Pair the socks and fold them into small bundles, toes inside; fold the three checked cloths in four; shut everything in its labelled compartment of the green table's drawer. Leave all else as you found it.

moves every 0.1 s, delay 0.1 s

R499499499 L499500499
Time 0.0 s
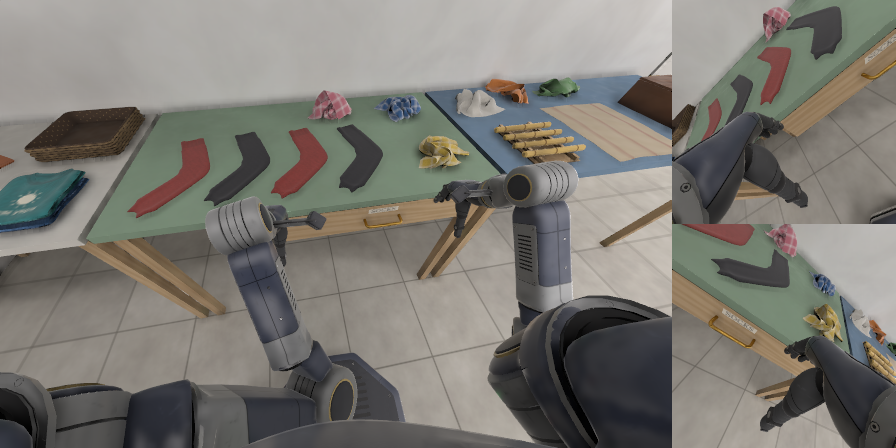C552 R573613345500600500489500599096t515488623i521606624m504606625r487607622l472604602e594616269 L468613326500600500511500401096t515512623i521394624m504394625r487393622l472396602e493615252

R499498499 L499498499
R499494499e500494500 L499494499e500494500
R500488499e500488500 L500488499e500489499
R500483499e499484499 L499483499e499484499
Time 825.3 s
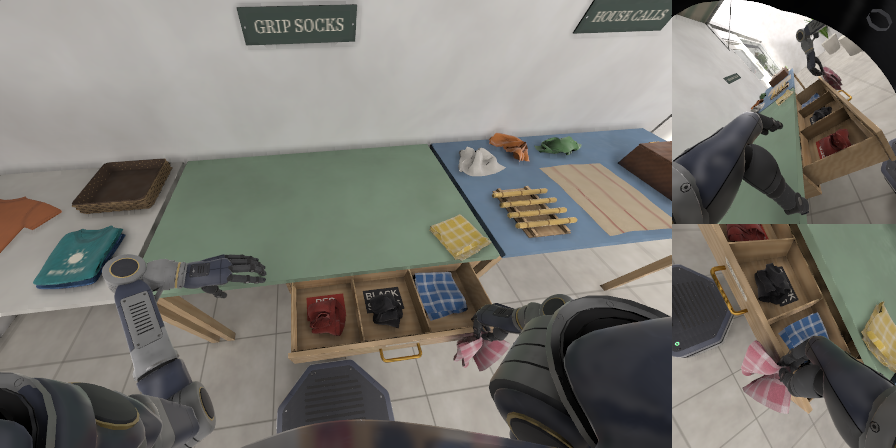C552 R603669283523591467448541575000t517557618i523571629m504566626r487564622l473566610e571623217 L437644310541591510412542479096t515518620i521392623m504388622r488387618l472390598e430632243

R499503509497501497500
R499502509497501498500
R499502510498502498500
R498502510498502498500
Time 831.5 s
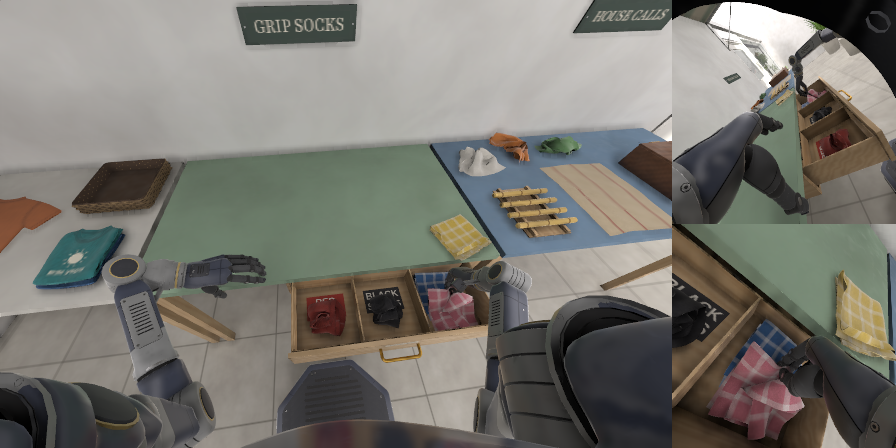C552 R599687322503597475489525596000t517558618i523571629m504566626r487564622l473566610e572630240 L437644310541591510412542479096t515518620i521392623m504388622r488387618l472390598e430632243

R499508506507500500500
R499508505507500501500
R499508505507500501500
R499507504505500501500
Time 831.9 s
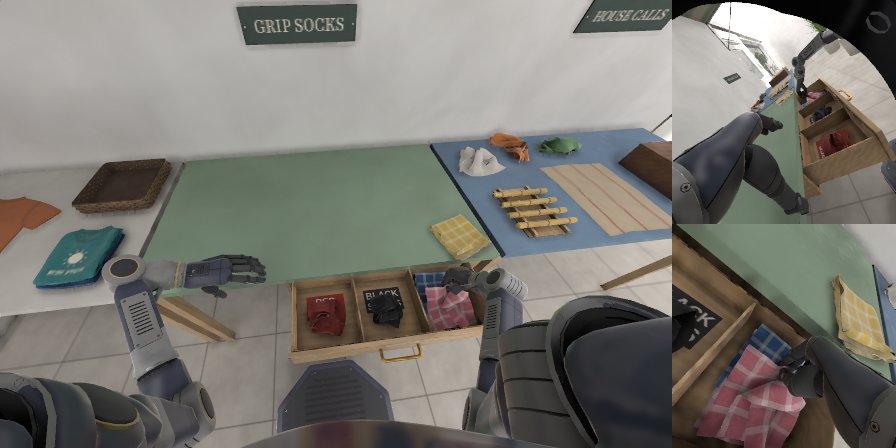C552 R598690325502599485489515598000t517558618i523571629m504566626r487564622l473566610e567631240 L437644310541591510412542479096t515518620i521392623m504388622r488387618l472390598e430632243

R499505503504500500500
hold
hold
hold
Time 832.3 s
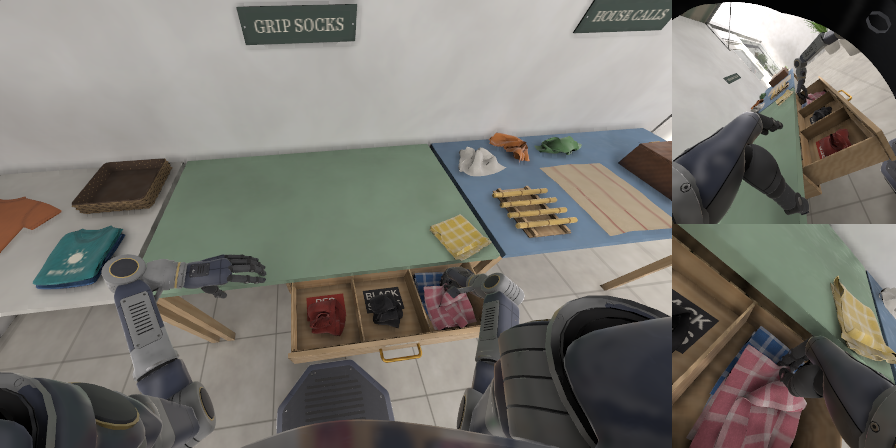C552 R598692326502599489489511599000t517558618i523571629m504566626r487564622l473566610e565632240 L437644310541591510412542479096t515518620i521392623m504388622r488387618l472390598e430632243

hold
R500501501502500501500
R499503502503500501500
R499504504505500500500
R498505505506500501500
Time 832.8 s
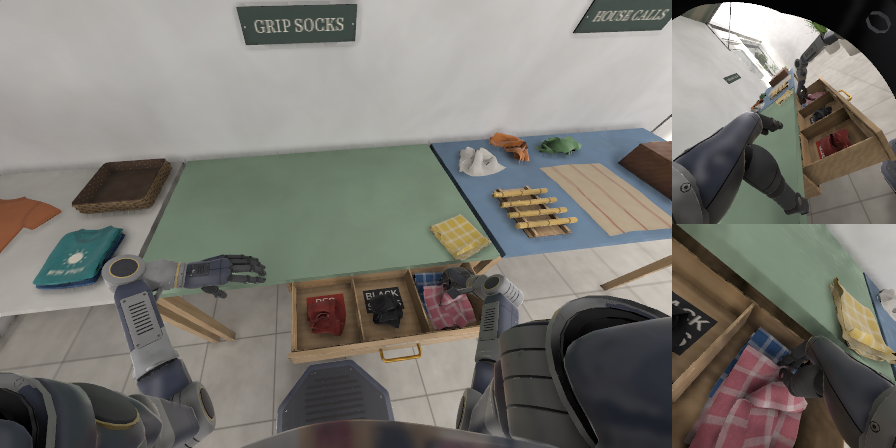C552 R598693328501600493489507599000t517558618i523571629m504566626r487564622l473566610e565632240 L437644310541591510412542479096t515518620i521392623m504388622r488387618l472390598e430632243

R498506505507500501500
R498507505507500501500
R497507505507500501500
R499506505507500500500
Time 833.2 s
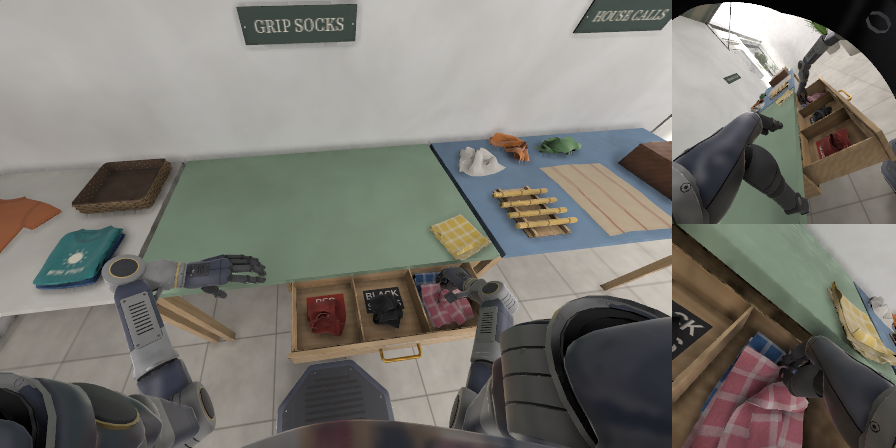C552 R597696331499600503488497599000t517558618i523571629m504566626r487564622l473566610e562632240 L437644310541591510412542479096t515518620i521392623m504388622r488387618l472390598e430632243

R499506505507500501500
R498505504507500501500
R498505504507500501500
R498505504507500501500
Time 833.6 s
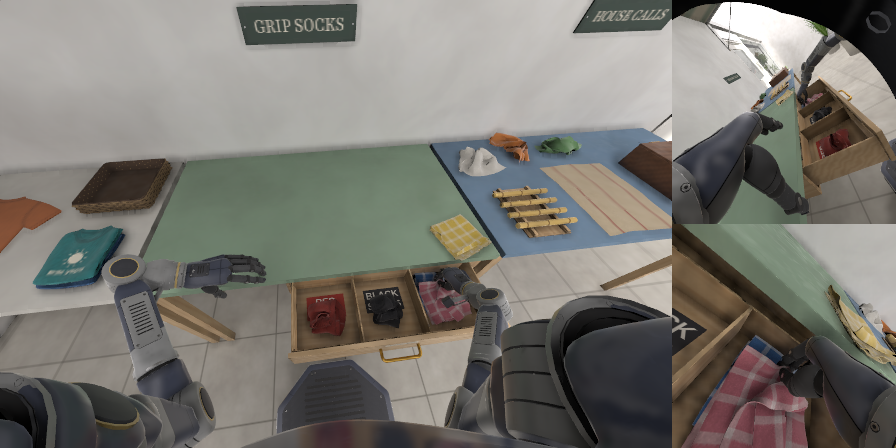C552 R596699333498599513489487598000t517558618i523571629m504566626r487564622l473566610e561633240 L437644310541591510412542479096t515518620i521392623m504388622r488387618l472390598e430632243

R500504503506500500500
R500503501504500500500
hold
hold
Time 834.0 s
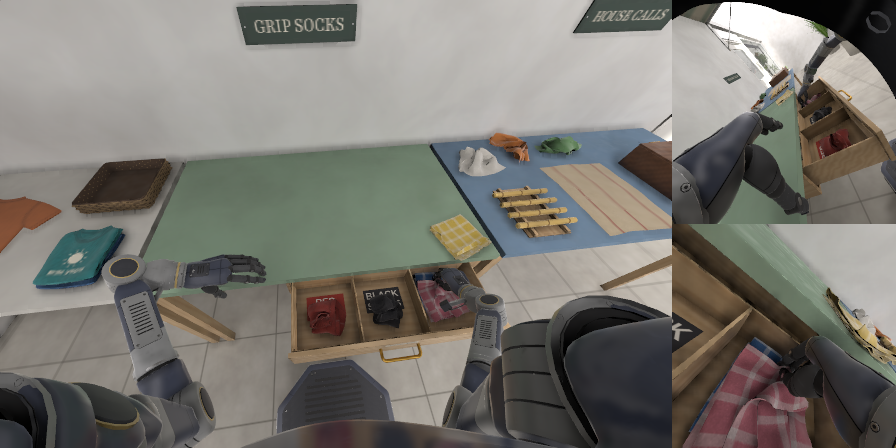C552 R596701335498598520489480597000t517558618i523571629m504566626r487564622l473566610e560633241 L437644310541591510412542479096t515518620i521392623m504388622r488387618l472390598e430632243

R500500499
hold
Rt500496501i498487496m500492499r500496500l499496500
R500498500501500500500t498461507i498495496m500499499r500503500l499503500
R500498500502500500500t499458506i498496495m500499498
R499498500502500501500t499463503i499499496m500502499
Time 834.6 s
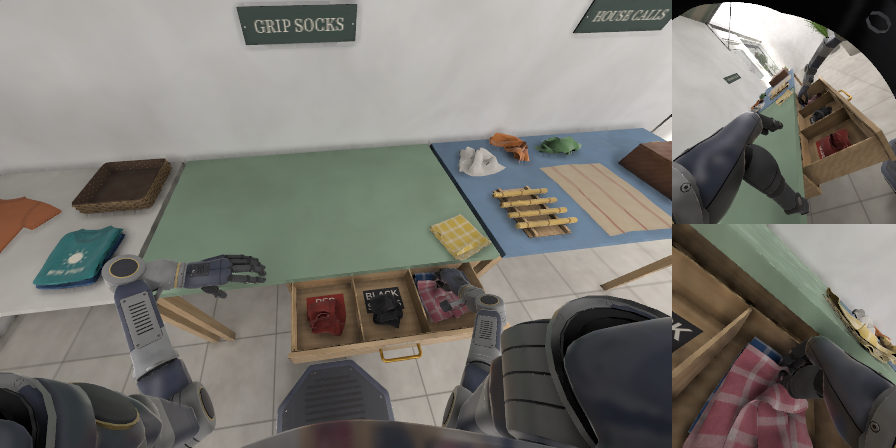C552 R596701335498598521489479597001t516548621i522565627m504563626r487563622l472565610e560633241 L437644310541591510412542479096t515518620i521392623m504388622r488387618l472390598e430632243

R499498500502500501500t500492500i500501500m500502500
R500497500502500500500t500504499i500501501
R500497499502500500500t500510500
R500498500502500500500t500507500i500501501
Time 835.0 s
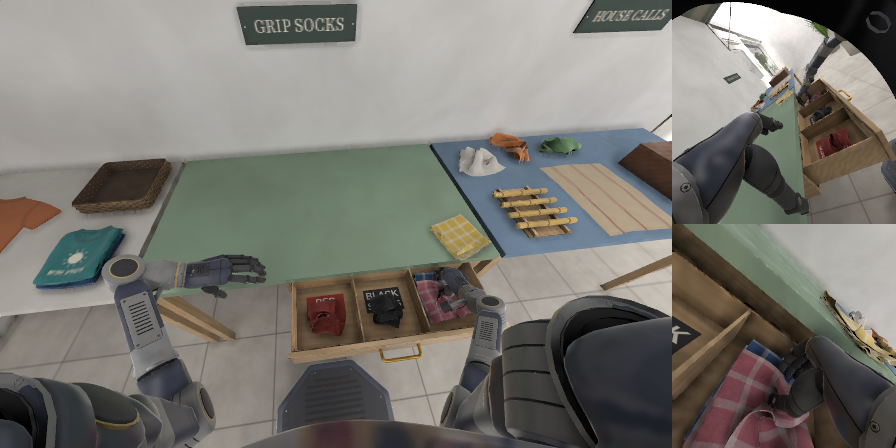C552 R596700336497597524489476596031t515519624i521566625m504566625r487567622l472569610e559633241 L437644310541591510412542479096t515518620i521392623m504388622r488387618l472390598e430632243

R500498500502500500500t500507499i500499500m500498499r500494500l500494500
R500498500502500500500t501513497i500493499m500495499r500493500l500493500
R500498500t501515496i500491498m500494499
Rt500497501i500502501m500503501r500505500l501504500
